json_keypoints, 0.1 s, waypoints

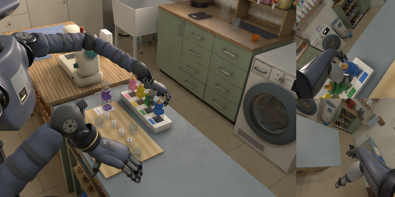R 474 -384 379, 0 0 -100, 100 0 0, 96, tips 15 -12 123, 21 106 124, 4 106 125, -13 107 122, -28 104 102. L 667 256 145, -1 0 -100, -99 -13 1, 53, tips 15 -13 125, 24 -81 125, 6 -81 125, -10 -41 65, -22 -39 59. Base. Camera 507 -902 987, 7 82 -57, 100 -6 4
{"right": {"points": [473.6, -384.2, 498.5, 415.6, -384.2, 378.6, 531.6, -384.2, 378.5], "thumb": [14.9, -12.0, 123.1], "index": [21.1, 105.6, 124.2], "middle": [3.9, 106.3, 125.3], "ring": [-12.5, 106.7, 121.6], "little": [-28.2, 104.4, 102.2]}, "left": {"points": [667.7, 256.5, 265.2, 630.9, 251.4, 145.4, 703.1, 260.7, 145.0], "thumb": [14.8, -12.7, 124.6], "index": [24.1, -80.6, 125.4], "middle": [6.0, -80.5, 125.4], "ring": [-9.9, -40.8, 64.6], "little": [-21.7, -39.5, 59.1]}, "base": [0.0, 0.0, 0.000]}

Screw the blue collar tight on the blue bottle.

{"right": {"points": [474.4, -384.0, 499.0, 416.4, -384.0, 379.0, 532.4, -384.0, 379.0]}, "left": {"points": [668.5, 256.5, 263.9, 637.5, 236.9, 144.0, 698.9, 275.8, 143.8], "thumb": [14.8, -12.6, 124.6], "index": [24.1, -79.9, 125.4], "middle": [6.0, -81.0, 125.3], "ring": [-9.9, -40.8, 65.4], "little": [-21.5, -39.5, 58.8]}, "base": [-0.1, 0.0, 0.000]}
